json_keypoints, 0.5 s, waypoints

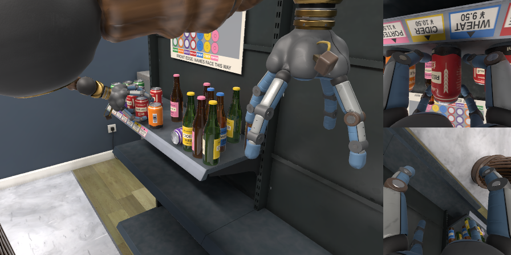R 504 -645 299, 0 0 -100, 0 100 0, 195, tips 0 -110 179, 109 0 179, 0 109 179, -109 0 179. L 650 292 71, 88 -18 -43, -16 75 -64, 108, tips 0 64 179, 66 0 179, 0 -63 179, -64 0 179. Base. Camera 81 -921 502, 53 76 -38, 82 -57 1
{"right": {"points": [504.1, -645.3, 418.6, 503.8, -752.9, 298.6, 503.8, -537.5, 298.7], "thumb": [0.0, -109.6, 178.9], "index": [109.4, 0.0, 179.0], "middle": [0.0, 109.4, 179.0], "ring": [-109.4, 0.0, 179.0]}, "left": {"points": [543.6, 313.8, 122.4, 639.4, 339.7, 29.4, 659.9, 244.1, 111.9], "thumb": [0.0, 64.3, 178.7], "index": [66.3, 0.2, 178.6], "middle": [0.1, -63.3, 178.7], "ring": [-63.6, 0.3, 178.6]}, "base": [0.0, 0.0, 0.000]}

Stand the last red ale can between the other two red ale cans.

{"right": {"points": [503.9, -645.5, 418.8, 503.7, -753.1, 298.7, 503.7, -537.7, 298.9]}, "left": {"points": [570.8, 307.7, 173.5, 620.7, 343.5, 52.2, 670.9, 241.0, 110.1], "thumb": [0.0, 63.9, 179.1], "index": [63.9, -0.4, 178.5], "middle": [0.0, -63.6, 178.7], "ring": [-63.3, 0.9, 178.7]}, "base": [0.1, 0.1, 0.000]}
